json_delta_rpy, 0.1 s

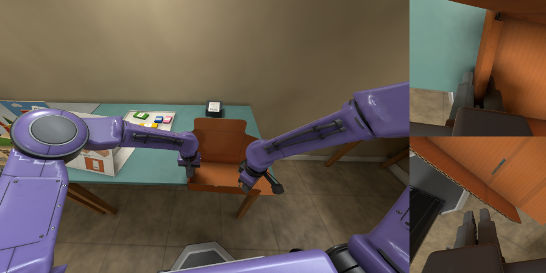R 334 -201 105, -8 2 -100, 60 -80 -6, 7. L 470 16 43, 0 0 -100, -20 -98 0, 14. Base. Camera 129 -9 638, 68 -8 -72, -12 -99 0

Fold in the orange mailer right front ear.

{"right": {"position": {"x": -4.3, "y": -6.3, "z": 1.4}, "rotation": {"roll": -0.6, "pitch": 0.6, "yaw": -7.2}, "grip": 0.09}, "left": {"grip": 0.09}}
